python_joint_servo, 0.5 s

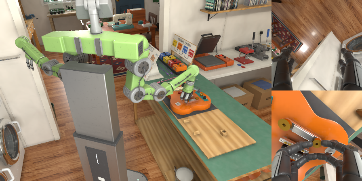R joints 39 -12 69 50 132 143 -77, 423 -434 82, 3 13 -99, -96 27 0, 18, tips 17 -17 130, 18 18 130, -18 5 129, -18 -5 129. L joints 77 39 42 44 161 126 61, 331 791 305, 49 23 -84, -87 19 -45, 126, tips 18 74 147, 18 -74 147, -18 -74 147, -18 74 147. Torso joints 793. Base. Camera -884 -552 966, 79 31 -52, 33 -94 -5
right.servo_j([0.680, -0.204, 1.209, 0.865, 2.296, 2.493, -1.341])
right.gripper.move(0.018)
right.move_thumb(0.017, -0.017, 0.130)
right.move_index(0.018, 0.018, 0.130)
right.move_middle(-0.018, 0.005, 0.129)
right.move_ring(-0.018, -0.005, 0.129)
left.servo_j([1.337, 0.673, 0.730, 0.765, 2.812, 2.198, 1.071])
left.gripper.move(0.126)
left.move_thumb(0.018, 0.074, 0.147)
left.move_index(0.018, -0.074, 0.147)
left.move_middle(-0.018, -0.074, 0.147)
left.move_ring(-0.018, 0.074, 0.147)
torso.move(0.793)
base.move(0.000, 0.000, 0.000)

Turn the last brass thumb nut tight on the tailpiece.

right.servo_j([0.669, -0.149, 0.930, 1.208, 2.314, 2.436, -0.193])
right.gripper.move(0.004)
right.move_thumb(0.018, -0.003, 0.122)
right.move_index(0.018, -0.004, 0.118)
right.move_middle(-0.018, -0.013, 0.116)
right.move_ring(-0.018, 0.013, 0.116)
left.servo_j([1.335, 0.674, 0.728, 0.764, 2.812, 2.195, 1.073])
